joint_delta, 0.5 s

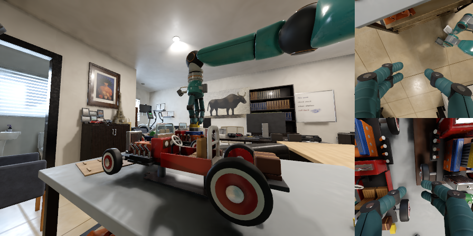R joints 133 54 -85 68 107 -97 83, 615 -155 178, 1 0 -100, 77 -63 1, 27, tips 0 -23 145, 12 21 147, -12 21 147. L joints 121 105 -62 118 -63 106 -103, 392 343 216, 0 0 -100, -87 -50 0, 39, tips 0 29 145, 12 -28 147, -12 -28 146. Torso joints 354. Base. Camera 178 -14 154, 99 -16 7, -16 -99 0

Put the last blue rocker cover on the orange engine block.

R436615483467474525355499t500500500i500500500m500500500 L500499500500500501500501t500500500i500500500m500500500
